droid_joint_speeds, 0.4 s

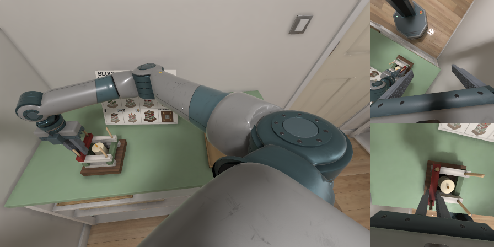R joints 76 10 -85 79 76 -90 -70, 645 18 913, 0 0 -100, -67 -74 0, 21. L joints 101 47 -70 102 -76 115 -121, 562 291 1240, 0 0 -100, 0 100 0, 128. Torso joints 765. Base. Head -46 50. Camera 110 -53 1485, 44 -46 -77, -72 -70 0

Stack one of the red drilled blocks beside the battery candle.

[0.00, 0.00, 0.00, 0.00, 0.00, 0.00, 0.00, 0.72, 0.00, 0.00, 0.00, 0.00, 0.00, 0.00, 0.00, 0.00, 0.000, 0.000, 0.000, 0.000, 0.00, 0.00]
